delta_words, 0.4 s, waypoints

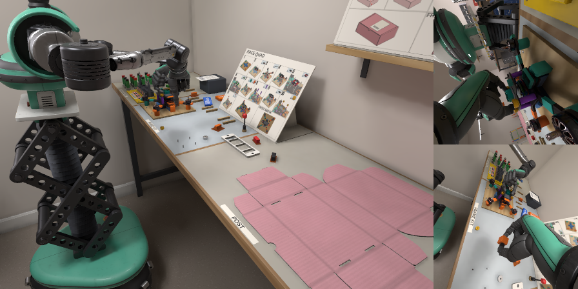R -153 353 1024, 1 100 0, -13 0 99, 13, tips 15 28 125, 15 66 125, 7 45 64, -10 43 57, -21 41 52. L -238 400 1299, 51 46 -73, 82 0 57, 20, tips 15 -22 124, 15 -72 125, 7 -43 74, -10 -40 65, -22 -40 58. Base. Camera 494, 0 47 88, 100 1 0

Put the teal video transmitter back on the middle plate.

R close 13t500508498i501492498m500500500r500500500l500500500 L left 6 up 1 away 5 tipaway 17 ccw 1 tipleft 13 open 1t500499500i500500500m500500501r500500501l501501502 B500500500
